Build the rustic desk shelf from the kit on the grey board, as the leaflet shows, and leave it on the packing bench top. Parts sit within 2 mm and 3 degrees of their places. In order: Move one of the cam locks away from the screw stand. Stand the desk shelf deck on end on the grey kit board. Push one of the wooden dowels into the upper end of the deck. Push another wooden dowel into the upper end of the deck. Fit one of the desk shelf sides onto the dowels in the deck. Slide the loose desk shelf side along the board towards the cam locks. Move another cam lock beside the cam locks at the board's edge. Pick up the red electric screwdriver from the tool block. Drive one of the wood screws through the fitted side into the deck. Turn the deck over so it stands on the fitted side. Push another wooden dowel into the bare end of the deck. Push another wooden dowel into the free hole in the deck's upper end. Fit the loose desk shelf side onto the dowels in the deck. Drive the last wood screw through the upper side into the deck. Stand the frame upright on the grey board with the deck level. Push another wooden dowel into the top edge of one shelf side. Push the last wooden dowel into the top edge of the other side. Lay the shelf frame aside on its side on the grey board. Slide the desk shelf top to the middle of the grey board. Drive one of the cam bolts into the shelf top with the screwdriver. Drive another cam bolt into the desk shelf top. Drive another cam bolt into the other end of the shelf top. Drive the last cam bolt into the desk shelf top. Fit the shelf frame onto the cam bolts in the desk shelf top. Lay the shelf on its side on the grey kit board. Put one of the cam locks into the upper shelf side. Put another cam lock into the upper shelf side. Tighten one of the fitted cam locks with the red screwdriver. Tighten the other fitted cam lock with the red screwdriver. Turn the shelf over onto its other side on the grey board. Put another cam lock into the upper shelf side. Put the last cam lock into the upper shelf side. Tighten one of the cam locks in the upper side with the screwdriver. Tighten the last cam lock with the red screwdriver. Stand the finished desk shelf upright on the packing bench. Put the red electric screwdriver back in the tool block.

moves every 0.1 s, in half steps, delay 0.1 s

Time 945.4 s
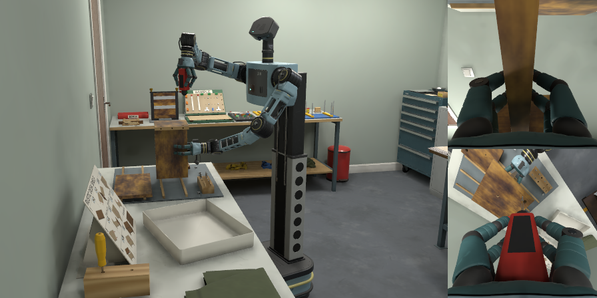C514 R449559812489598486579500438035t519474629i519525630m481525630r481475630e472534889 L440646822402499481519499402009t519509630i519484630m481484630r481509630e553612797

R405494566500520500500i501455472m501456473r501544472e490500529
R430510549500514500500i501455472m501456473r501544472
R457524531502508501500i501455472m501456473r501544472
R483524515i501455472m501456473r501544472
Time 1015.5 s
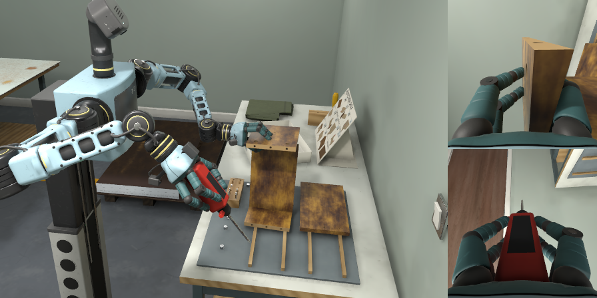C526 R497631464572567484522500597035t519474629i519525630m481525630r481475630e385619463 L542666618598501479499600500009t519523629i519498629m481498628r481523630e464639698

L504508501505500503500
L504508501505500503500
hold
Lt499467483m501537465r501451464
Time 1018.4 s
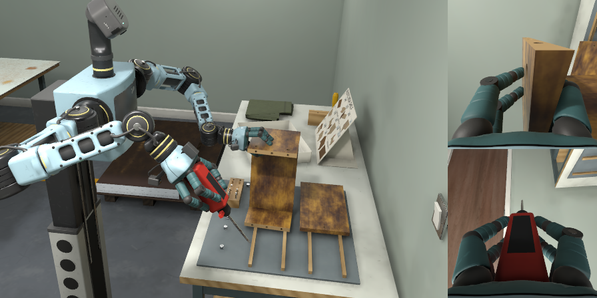C526 R497631464572567484522500597035t519474629i519525630m481525630r481475630e385619463 L543671618598503480497600503009t518523629i519498629m481498629r481523630e464641696

L497526505
L497532505
L497538503
L497540503m500541459r500454466e504510491
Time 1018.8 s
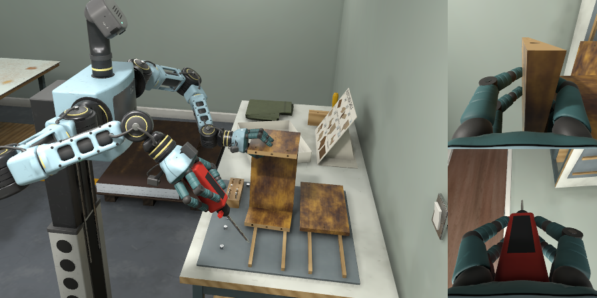C526 R496631464573567484522500597035t519474629i519525630m481525630r481475630e385619463 L543673618598501480499600502009t518520629i519495630m481495630r481520630e465643695

L497538503e503506495
Le503502497
hold
Lt501472484i500545457m500544458r500457467
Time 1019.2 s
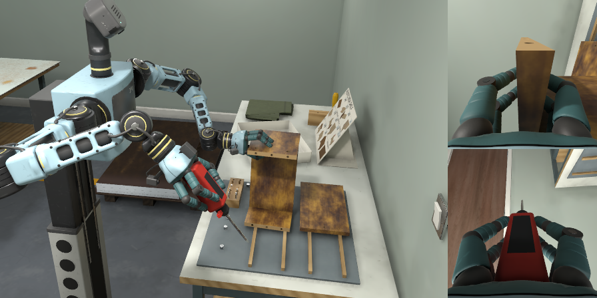C526 R496631464573567484522500597035t519474629i519525630m481525630r481475630e385618463 L543674618598500480501600502009t518518629i519493630m481493630r481518630e465643694

hold
L498530508t501478489i500538470m500537471r500465478
L498526506t500492497i500515493m500515493r500487495
L498522506t499501500i500499500m500499500r500501500
L499514502t499505500i500499499m500499499r500505500
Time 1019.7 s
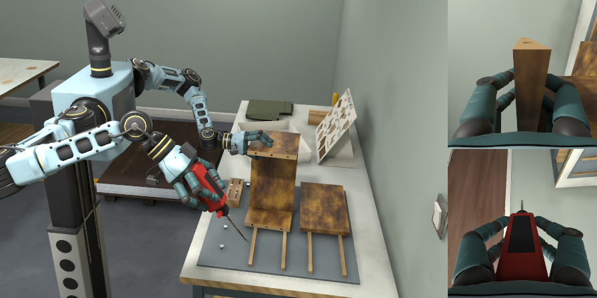C526 R496631464573567484522500597035t519474629i519525630m481525630r481475630e386618463 L542675618598500480500600502011t518515628i519488632m481489632r481516629e465643695

L502506501t499508501i500500498m500500498r500508501
L501498498t500510502i500489498m500488498r500509501
L496496501t501505502i500487498m500486498
L469494507t501503502i500487498m500487499r500504501
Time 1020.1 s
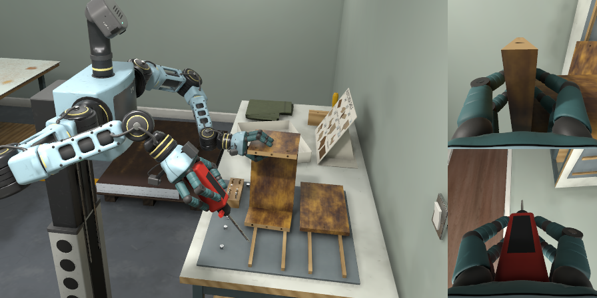C526 R497631464572567484522500597035t519474629i519525630m481525630r481475630e385619463 L543676618598503480497600503030t518525630i519479631m481479631r481523630e465643695

L438494515i500495500m500495500r500503501
L401494522i500500501m500500501
L383496528t500501500i500502501m500502501
L393506528511500497500e459492531
